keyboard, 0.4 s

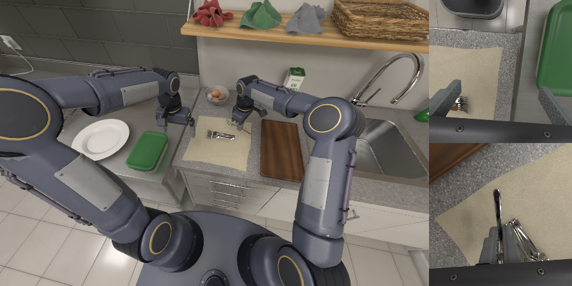R 124 562 506, 0 100 0, -59 0 -81, 6. L -143 480 406, 0 100 0, -98 0 21, 110. Base. Head 11 54. Camera 636, 0 81 59, 100 0 0

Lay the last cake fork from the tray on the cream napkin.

R> a59 f12 w3 q15 x6
